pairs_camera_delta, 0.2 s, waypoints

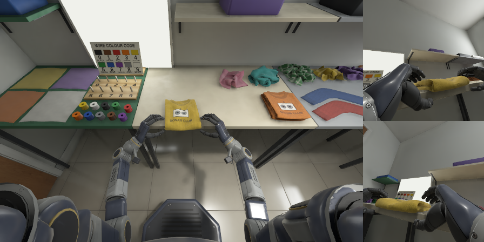R 110 20 680, -82 -23 53, 0 -91 -41, 59, tips 15 10 124, 21 84 125, 4 84 125, -13 84 121, -27 87 110. L -102 23 680, 82 -23 52, 0 91 41, 59, tips 15 -10 124, 21 -84 125, 4 -84 125, -13 -85 122, -28 -87 109. Base. Head 0 52. Camera 1324, 0 -61 -79

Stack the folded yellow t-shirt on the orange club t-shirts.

R: position x=-20 y=-3 z=+1 rotation rx=+0.4 ry=-0.1 rz=+0.0 grip=+1 thumb thumb_x=+0 thumb_y=+0 thumb_z=+0 index index_x=+0 index_y=+0 index_z=+0 middle middle_x=+0 middle_y=+0 middle_z=+0 ring ring_x=+0 ring_y=+0 ring_z=+0 little little_x=+0 little_y=+0 little_z=+0 | L: position x=+21 y=-2 z=+1 rotation rx=-0.1 ry=+0.0 rz=+0.0 grip=+1 thumb thumb_x=+0 thumb_y=+0 thumb_z=+0 index index_x=+0 index_y=+1 index_z=+0 middle middle_x=+0 middle_y=+0 middle_z=+0 ring ring_x=+0 ring_y=+1 ring_z=+0 little little_x=+0 little_y=+0 little_z=+0 | base forward=+0 left=+0 turn_left=+0.0
